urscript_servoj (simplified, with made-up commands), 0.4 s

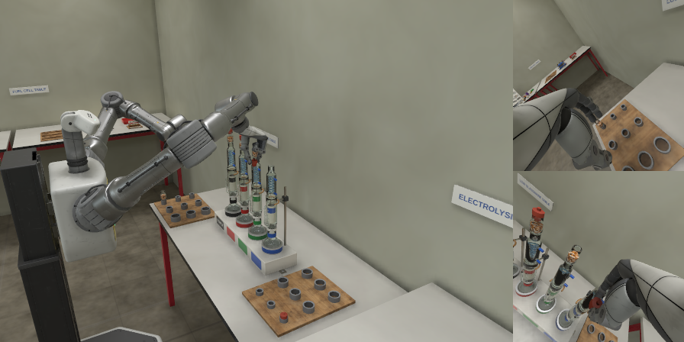R joints 124 67 -99 89 -79 67 -139, 642 -170 452, 0 0 -100, 100 10 0, 9, tips 16 33 134, 17 66 135, 7 48 68, -11 46 60. L joints 118 82 -109 132 91 -103 148, 524 376 310, 1 -1 -100, -13 -99 1, 62, tips 12 -11 134, 25 -90 135, 7 -90 135, -11 -44 71. Torso joints 572. Base. Camera 13 -1412 924, 43 83 -35, 89 -46 -2
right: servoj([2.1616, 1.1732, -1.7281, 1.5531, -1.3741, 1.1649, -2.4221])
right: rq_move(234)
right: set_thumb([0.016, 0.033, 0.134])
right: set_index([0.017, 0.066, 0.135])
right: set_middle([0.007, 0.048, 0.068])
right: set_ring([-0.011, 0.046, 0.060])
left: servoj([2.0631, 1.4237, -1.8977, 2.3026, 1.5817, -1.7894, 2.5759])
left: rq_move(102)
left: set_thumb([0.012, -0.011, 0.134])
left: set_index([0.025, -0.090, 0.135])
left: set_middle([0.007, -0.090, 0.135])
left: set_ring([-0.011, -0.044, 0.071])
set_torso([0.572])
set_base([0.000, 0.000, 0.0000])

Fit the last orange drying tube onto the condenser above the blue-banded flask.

right: servoj([2.1895, 1.0065, -1.6876, 1.3330, -1.3265, 1.2384, -2.4655])
right: rq_move(255)
right: set_thumb([0.017, 0.051, 0.128])
right: set_index([0.020, 0.048, 0.129])
right: set_ring([-0.011, 0.045, 0.061])
left: servoj([1.9402, 1.5770, -1.9734, 2.3201, 1.4591, -1.7745, 2.6294])
left: set_ring([-0.011, -0.044, 0.072])
set_base([0.000, 0.000, -0.0001])
